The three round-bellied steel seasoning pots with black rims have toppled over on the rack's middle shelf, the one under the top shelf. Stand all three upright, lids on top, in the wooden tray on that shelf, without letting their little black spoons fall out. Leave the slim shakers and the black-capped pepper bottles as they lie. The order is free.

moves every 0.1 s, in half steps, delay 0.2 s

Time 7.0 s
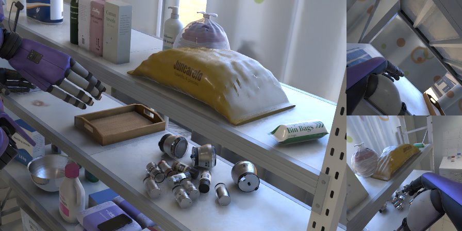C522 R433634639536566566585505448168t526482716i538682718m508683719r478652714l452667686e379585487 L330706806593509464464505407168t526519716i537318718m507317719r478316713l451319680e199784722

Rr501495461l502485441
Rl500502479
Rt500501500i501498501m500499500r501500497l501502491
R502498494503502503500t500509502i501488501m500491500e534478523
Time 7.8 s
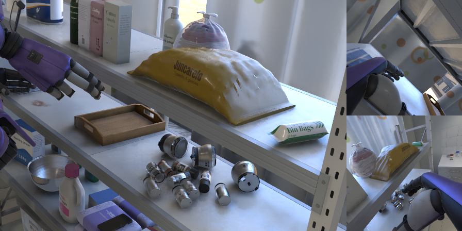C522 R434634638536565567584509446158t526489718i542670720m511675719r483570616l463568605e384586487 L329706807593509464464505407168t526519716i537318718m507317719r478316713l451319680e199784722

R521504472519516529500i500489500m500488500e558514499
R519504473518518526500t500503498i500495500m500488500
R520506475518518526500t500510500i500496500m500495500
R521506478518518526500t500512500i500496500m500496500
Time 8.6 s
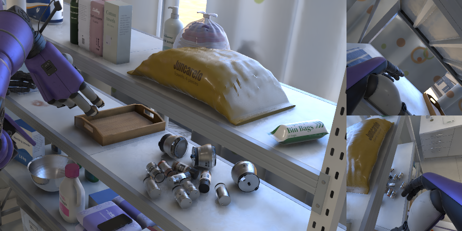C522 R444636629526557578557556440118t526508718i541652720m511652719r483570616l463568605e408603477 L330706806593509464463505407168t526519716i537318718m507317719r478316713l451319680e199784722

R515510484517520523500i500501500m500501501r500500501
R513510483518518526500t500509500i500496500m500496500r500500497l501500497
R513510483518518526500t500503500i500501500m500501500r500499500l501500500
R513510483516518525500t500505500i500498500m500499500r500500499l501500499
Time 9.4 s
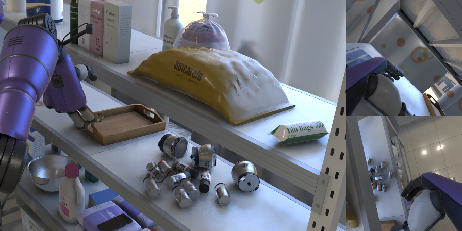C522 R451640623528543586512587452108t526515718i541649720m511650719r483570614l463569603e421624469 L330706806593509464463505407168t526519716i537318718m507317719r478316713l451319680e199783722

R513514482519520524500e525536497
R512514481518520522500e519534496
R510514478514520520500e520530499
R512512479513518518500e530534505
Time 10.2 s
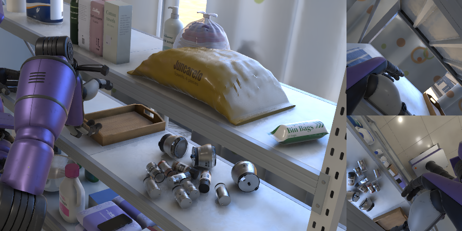C522 R458646618539530587471594481112t526513718i541651720m511651719r483570616l462569604e430652464 L330706806593509464463505407168t526518716i537318718m507317719r478316713l451319680e198784722

R518518470516522519500
R521520467516522519500
R523522466516524519500
R522522464519524518500
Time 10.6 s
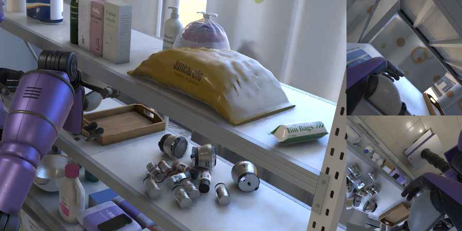C522 R462649613547525585456590498113t526513718i541651720m511651719r483570616l462569604e415659457 L330706806593509464463505407168t526519716i537318718m507317719r478316713l451319680e198783722

R522520464519524518500
R525520462519524518500
R529522464518524515500
R529522464518524515500
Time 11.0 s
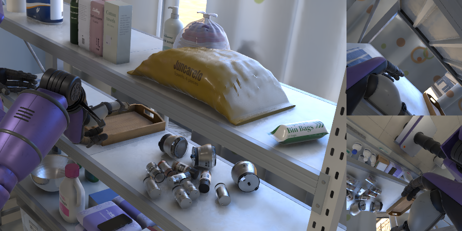C522 R469653606558520579445581521113t526513718i541651720m511651719r483570616l462569604e396667452 L330706806593509464463505407168t526519716i537318718m507317719r478316713l451319680e198783722

R529522464520524516500
R531522465521524517500
R532524467522522515500
R534522468522522515500
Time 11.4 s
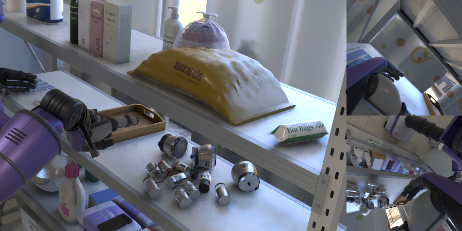C522 R477658599569515571440567544113t526513718i541651720m511651719r483570616l462569604e380674450 L330706806593509464463505407168t526519716i537318718m507317719r478316713l451319680e198783722

R533522470520522514500e491496501
R529520475518520513500e496490499
R524516481517516513500 Le507502520
R519512484512512509500
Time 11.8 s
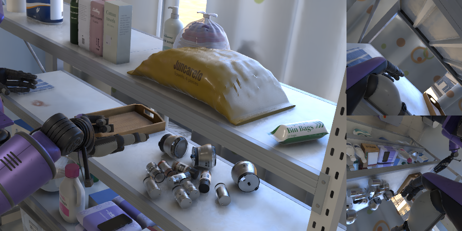C522 R485663592578512561442549565113t526513718i541651720m511651719r483570616l462569604e368681451 L330706806593509464463505407168t526519716i537318718m507317719r478316713l451319680e198783722

R511508489507508505500
R505502493
hold
hold
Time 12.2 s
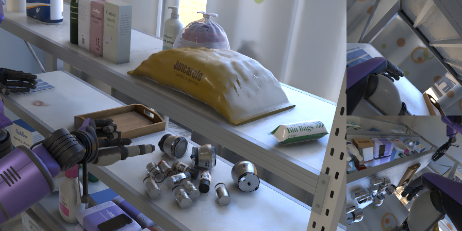C522 R490666589583511555445537575113t526513718i541651720m511651719r483570616l462569604e364685451 L330706806593509464464505407168t526519716i537318718m507317719r478316713l451319680e198784722

hold
hold
hold
R496496494
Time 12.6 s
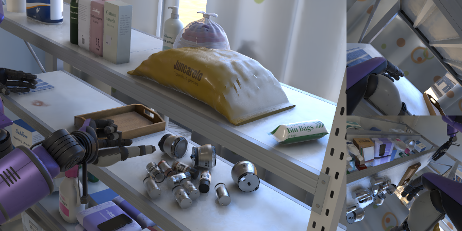C522 R491667589583511555446538575113t526513718i541651720m511651719r483570616l462569604e363684451 L330706806593509464464505407168t526519716i537318718m507317719r478316713l451319680e199784722

hold
R496496494
hold
hold
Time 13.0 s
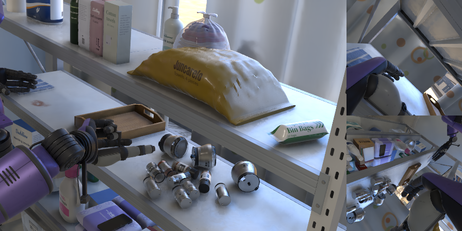C522 R490667589583511555446538575113t526513718i541651720m511651719r483570616l462569604e363684452 L330706806593509464463505407168t526519716i537318718m507317719r478316713l451319680e199784722

R501498496502502501500
R514500492507506505500
R528504489514512508500
R544508485520516510500
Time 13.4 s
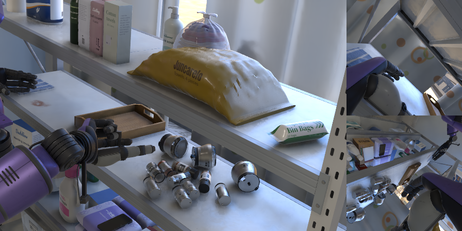C522 R491666589584511554446537576113t526513718i541651720m511651719r483570616l462569604e363684452 L330706806593509464464505407168t526519716i537318718m507317719r478316713l451319680e199784722

R554510482524520509500
R556510483526522510500
R555512484526522510500
R556512489528520511500
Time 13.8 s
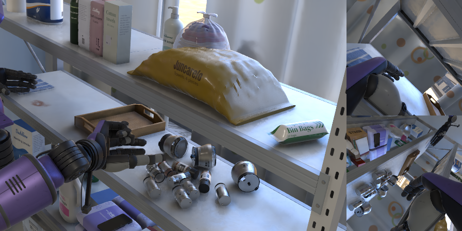C522 R502668586589510544455520587113t526513718i541651720m511651719r483570616l462569604e362683452 L330706806593509464464505407168t526519716i537318718m507317719r478316713l451319680e198784722

R557514491528520511500
R557518496526520510500
R556520504526520510500
R555520512529518509500
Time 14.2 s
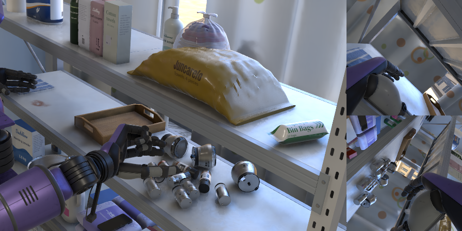C522 R516671584594511532469497595113t526513718i541651720m511651719r483570616l462569604e365681451 L330706806593509464464505407168t526519716i537318718m507317719r478316713l451319680e198784722

R555522519529516509500
R554528527531514509500
R553532541531514509500
R548534559529512507500e659488515
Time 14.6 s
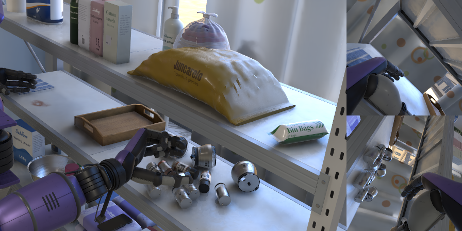C522 R529676587597514521483473595113t526513718i541651720m511651719r483570616l462569604e376676450 L330706806593509464464505407168t526519716i537318718m507317719r478316713l451319680e198784722

R543536572527510508500e673496529
R532532585524506509500e679500542
R525530593522504510500
R514522599517500513500
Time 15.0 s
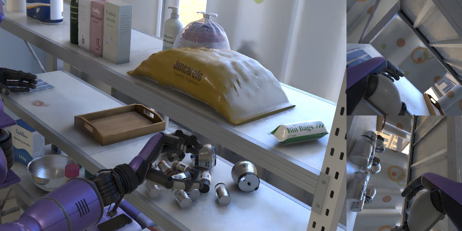C522 R541684600597517516495451587113t526513718i541651720m511651719r483570616l462569604e401678453 L330706806593509464464505407168t526519716i537318718m507317719r478316713l451319680e198783721

R506518603512498513500
R499514604510498514500
R495512605509498516500
R488508605506498517500
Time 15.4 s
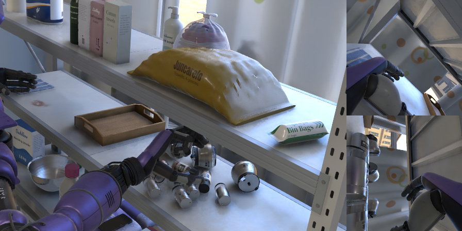C522 R544689622595524517501440580113t526513718i541651720m511651719r483570616l462569604e430677462 L330706806593509464464505407168t526519716i537318718m507317719r478316713l451319680e198784722

R484504605503498516500
R476504604501496515500
R471504605500496517500
R464502602500498517500
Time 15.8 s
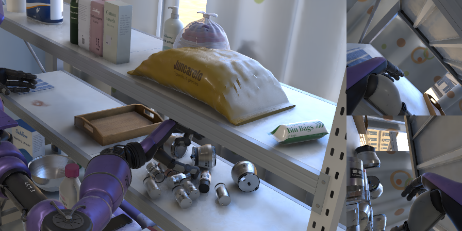C522 R542692644591537517510437577113t526513718i541651720m511651719r483570616l462569604e456676478 L330706806593509465464505407168t526519716i537318718m507317719r478316713l451319680e198784722

R457504601498500516500e611486630
R452506599497500514500e602480637
R449506596495502513500
R445514590492504514500
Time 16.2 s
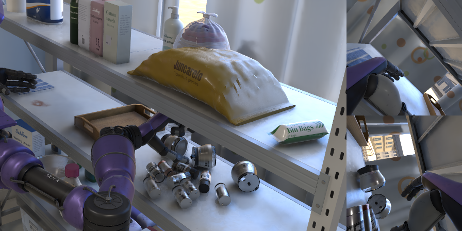C522 R535695666586549517519440578113t526513718i541651720m511651719r483570616l462569604e477674500 L330706806593509464464505407168t526519716i537318718m507317719r478316713l451319680e198784722

R443510588492504514500e574482656
R443514583492506514500e562480658
R442516579491506514500e549478658 Le509500522
R446518576489508513500e538484660
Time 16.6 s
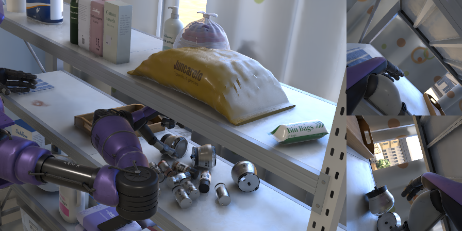C522 R523699685580559511529447580113t526513718i541651720m511651719r483570616l462569604e494670528 L330706806593509464464505407168t526519716i537318718m507317719r478316713l451319680e198784722

R448522570488512515500e527486660 Le508502524
R451524567488514515500e518490656
R460526562486516514500e508492648
R469526553485516511500e501500633
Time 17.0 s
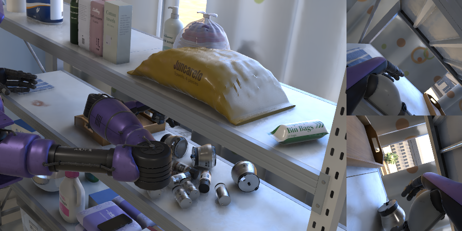C522 R512705700573569499541457580113t526513718i541651720m511651719r483570616l462569604e501665560 L330706806593509464464505407168t526519716i537318718m507317719r478316713l451319680e199783721

R479520539490512509500e496502601 Le509500522
R486516525493508506500
R493510508497504503500
hold
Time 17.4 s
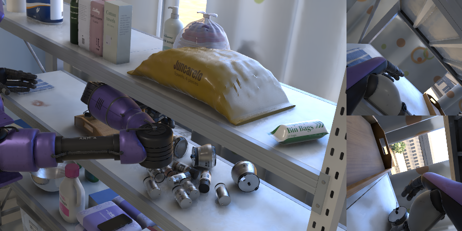C522 R506710709565574484554469578113t526513718i541651720m511651719r483570616l462569604e502662587 L330707806593509464464505407168t526519716i537318718m507317719r478316713l451319680e199783721

R497496497
hold
hold
hold
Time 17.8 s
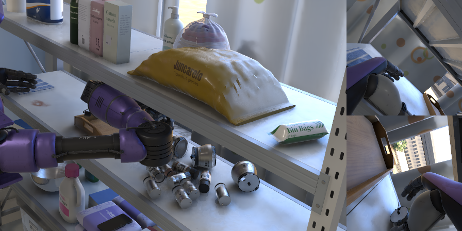C522 R505711710565574483555470578113t526513718i541651720m511651719r483570616l462569604e501662591 L330706806593509464463505407168t526519716i537318718m507317719r478316713l451319680e199783722

R499498497
hold
R498500499
hold
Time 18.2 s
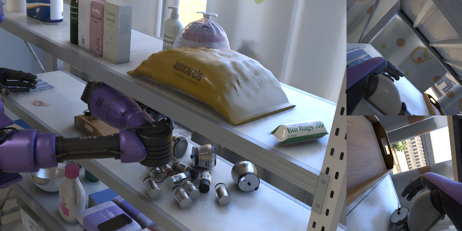C522 R506711710565574483555470578113t526513718i541651720m511651719r483570616l462569604e501662590 L330706806593509464463505407168t526519716i537318718m507317719r478316713l451319680e199784722

hold
R501498498
R513500494502496505500
R526506486505492508500
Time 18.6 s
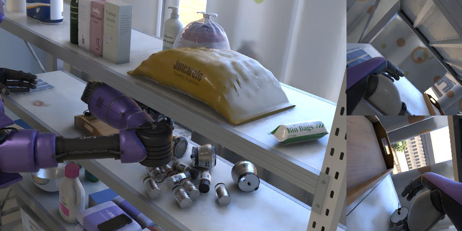C522 R506711710565574483555470578113t526513718i541651720m511651719r483570616l462569604e501662590 L330706806593509464464505407168t526519716i537318718m507317719r478316713l451319680e199784722

R535516481507498503500
R532522482508508497500
R513516488504514495500
R500504489498518495500
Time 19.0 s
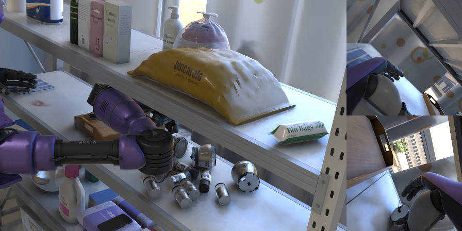C522 R512714708563576486555469578113t526513718i541651720m511651719r483570616l462569604e502665583 L330706806593509464463505407168t526519716i537318718m507317719r478316713l451319680e199784722

R510498480e499498525
R528502472 Le507500522
R533506470
R524502477
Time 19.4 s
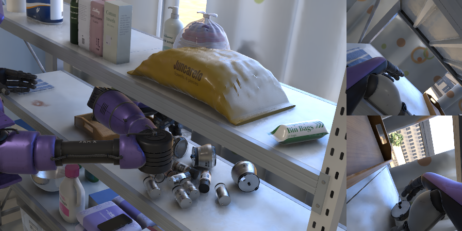C522 R515716705563575480561468573113t526513718i541651720m511651719r483570616l462569604e502666585 L330707807593509464464505407168t526519716i537318718m507317719r478316713l451319680e198784722

R509504488
R501498498500502500500
hold
hold
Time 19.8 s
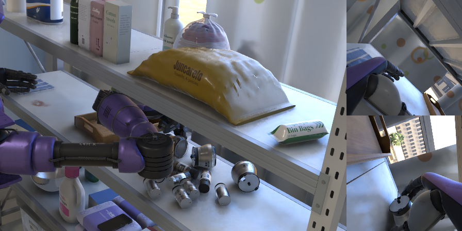C522 R519717701563575480561468573113t526513718i541651720m511651719r483570616l462569604e503666578 L330706806593509464464505407168t526519716i537318718m507317719r478316713l451319680e199783722

Rt500503500i500496500m500496500
Rt500511500i500488500m500488500
Rt500511500i500488500m500488500
Rt500510500i500488500m500488500
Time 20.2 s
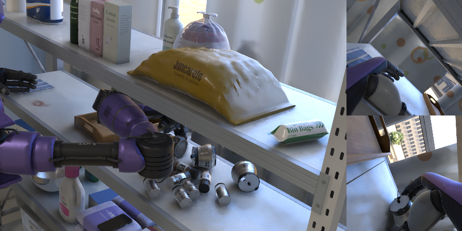C522 R520717701563575479562468572109t526514718i541649720m511649719r483570616l462569604e502666579 L330706806593509464464505407168t526519716i537318718m507317719r478316713l451319680e199783722

Rt500509500i500488500m500503500
Rt500509500i500488500
Rt500509500i500488500
Rt501502499i500499499m500493499r500500499
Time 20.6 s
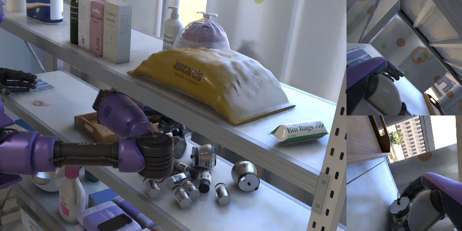C522 R520717701563575479562468572082t526528718i541631720m511641719r483570616l462569604e502666579 L330706806593509464464505407168t526519716i537318718m507317719r478316713l451319680e199783722

Rt502511498i499496498m500487498r500501495l501500496
Rt502521497i498492498m500485498r500500495
Rt501522496i499490498m500489498r500500495l501501496
Rt501524496i499487498m500487498r500500495l501501496
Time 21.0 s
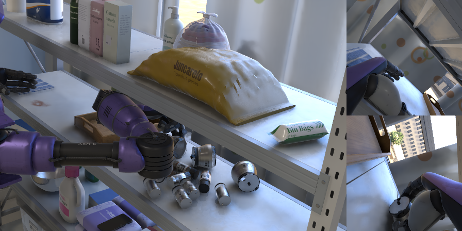C522 R520717701563575479562468572077t527530717i542629719m511636718r483571612l463569602e502666579 L330706806593509464464505407168t526519716i537318718m507317719r478316713l451319680e199783722

Rt501524496r500501495l501501496
Rr500501495l501501496
Rr499501495l500501496
R496494499
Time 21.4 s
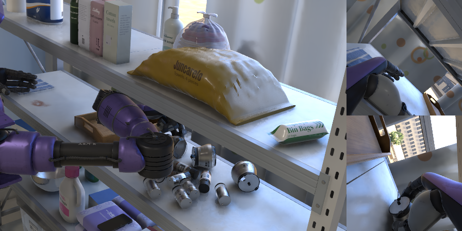C522 R520717701563575479562468572075t526531717i542628719m511636719r483571606l463570596e502666579 L330706806593509464464505407168t526519716i537318718m507317719r478316713l451319680e199783722

R494476498503498499500r499501495l500501496
R490454498507496498500
R474452495516490497500r500502497l500501497
R460462493527484497500
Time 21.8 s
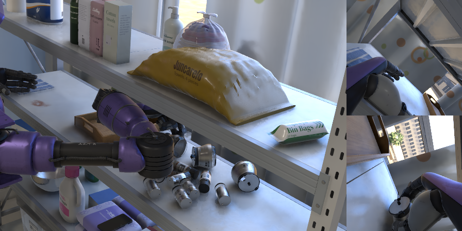C522 R519714701564575481561467572075t527530717i542628719m511635719r482572601l462572591e502666578 L330706806593509464464505407168t526519716i537318718m507317719r478316713l451319680e199783722

R456472498531480497500r500503499l500501499
R456474509533480498500
R456474520532480501500r499502499e497524456
R455474528530480505500e496522464 Le507502522
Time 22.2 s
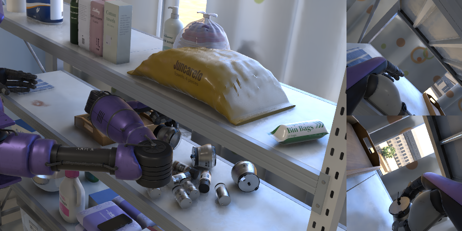C522 R512706702566575504551452571075t527530717i542628719m511635719r483574599l461573589e502667567 L330706806593509464463505407168t526519716i537318718m507317719r478316713l451319680e199783722

R458472533531480509500e496522471
R455480539529478513500 Le505504526
R460472545529478515500e498524478
R458482548527478519500e499526487
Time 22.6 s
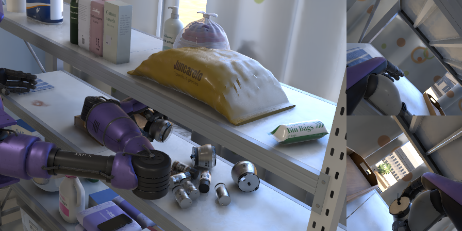C522 R502701711560574530543438565075t527530718i542628719m511635719r482575598l461573589e502671558 L330706806593508464464505407168t526519716i537318718m507317719r478316713l451319680e199783721

R462470554529478520500e498522489
R463478552525478524500e500524496 Le507498522
R468476552524480526500e500522504
R469486553520480531500
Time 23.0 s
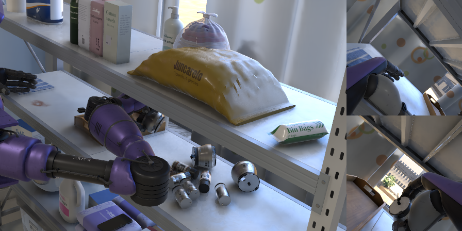C522 R493697724544574552543433560075t527530718i542628719m511635719r482575598l461573589e501675554 L330706806593509464464505407168t526519716i537318718m507317719r478316713l451319680e199783722

R472480556518482530500
R474482552518484532500
R475486550515486534500
R476488551515486534500e503522531
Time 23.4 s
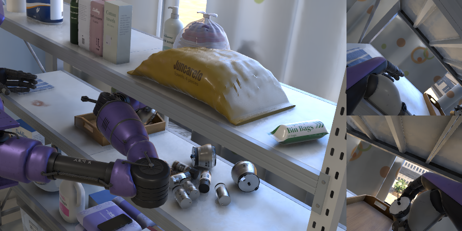C522 R485694737519574564550437559075t527530718i542628719m511635719r482575598l461573589e501677555 L330706806593509464464505407168t526519716i537318718m507317719r478316713l451319680e198784723

R478492552515488534500e503522531
R480496548513490535500
R482498549512490537500
R481504551510492536500
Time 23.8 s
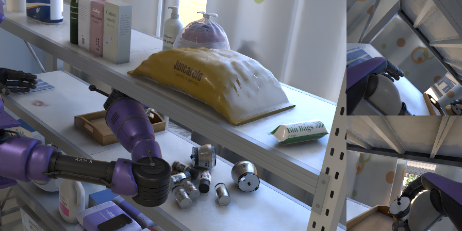C522 R478692749492571570559447561075t526530717i542628719m511635719r482575598l461573589e502679560 L330706806593509464464505407168t526519716i537318718m507317719r478316713l451319680e198784722

R480508552510492536500
R478510552508492535500
R478518552507494537500e500536558
R477526555506496536500e498542561
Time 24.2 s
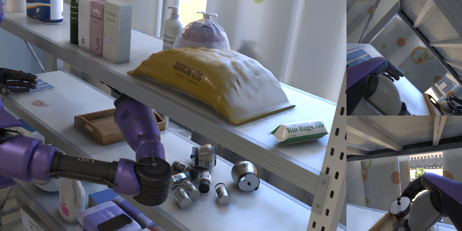C522 R473693760468562571566462564075t526530717i542628719m511635719r482575598l461573589e502682567 L330706806593509464464505407168t526519716i537318718m507317719r478316713l451319680e199783721

R476536553503496531500e496542567
R475540548503498527500e495542558
R480540537501498520500
R486532525499500513500
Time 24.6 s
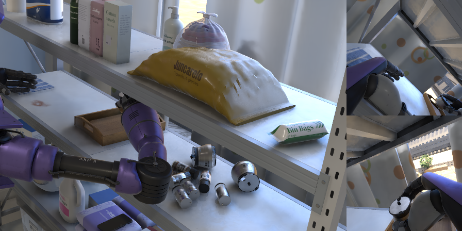C522 R466699772448551569570478568075t526530717i542628719m511635719r482575598l461573589e502687577 L330706806593509464464505407168t526519716i537318718m507317719r478316713l451319680e198783722

R493516512
hold
R497498497
hold
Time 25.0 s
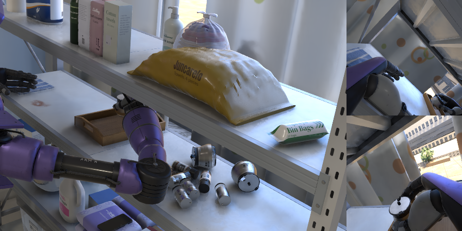C522 R464705777443546568571485569075t526530717i542628719m511635719r482575598l461573589e501691583 L330706806593509464464505407168t526519716i537318718m507317719r478316713l451319680e198783722

hold
R496502500
R494508498
R494510498
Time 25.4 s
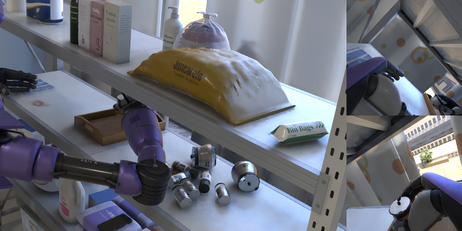C522 R464705777444547569571484568075t526530717i542628719m511635719r482575598l461573589e501693583 L330706806593509464464505407168t526519716i537318718m507317719r478316713l451319680e198784722

R497510497502500501500
R496510499
R496510499
R496508499
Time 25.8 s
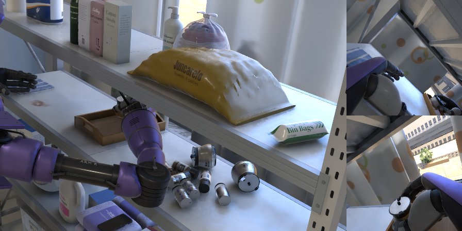C522 R464708777444546569571484568075t526530717i542628719m511635719r482575598l461573589e501695583 L330706806593509464464505407168t526519716i537318718m507317719r478316713l451319680e198784722

R497510497
R497510497
R497510497
R496510499t502525496i499489499m499487497
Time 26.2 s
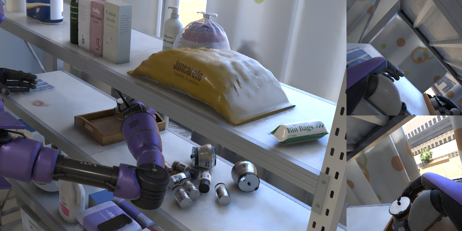C522 R464710777444546569571484568075t526530717i542628719m511635719r482575598l461573589e501697583 L330706806593509464463505407168t526519716i537318718m507317719r478316713l451319680e198784722

R496514499
R497496497
hold
hold
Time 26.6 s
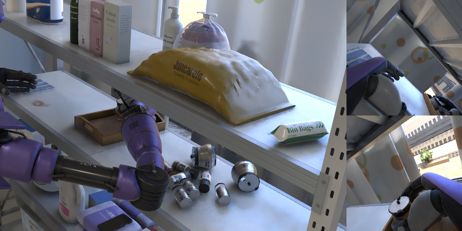C522 R464711777444546569571484568075t529531718i542629720m511636719r482575598l461573589e500698583 L330706806593509464464505407168t526519716i537318718m507317719r478316713l451319680e198783722

hold
hold
hold
Rt500514498i499493499m500492498
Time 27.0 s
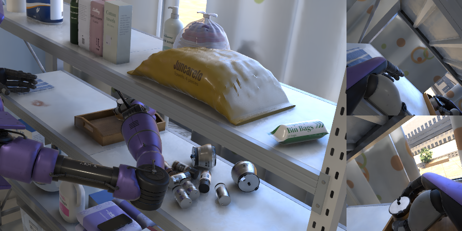C522 R464711777444546569571484568075t527531717i542628720m510635719r482575598l461573589e500698582 L330706806593509464464505407168t526519716i537318718m507317719r478316713l451319680e198784722

Rt500502500i500499500m500499500
R496498499t500499500i500501500m500501500l500500501
Rt500498500i500503500m500503500l500500501
Rt500497500i500504500m500504500l501500500
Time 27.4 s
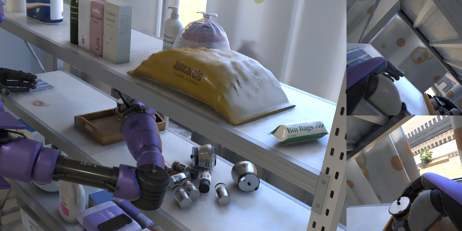C522 R464710777444546569571484568078t527529718i542629720m511636719r482575598l461573589e500697582 L330706806593509464464505407168t526519716i537318718m507317719r478316713l451319680e198784722

Rt500495500i500508500m500506500r500499502l501499502
Rt500488500i500519499m500513500r500497507l500500505
Rt500487500i500524499m500513500r500498506l501498506
Ri499520499m500507500r500497511l502496510
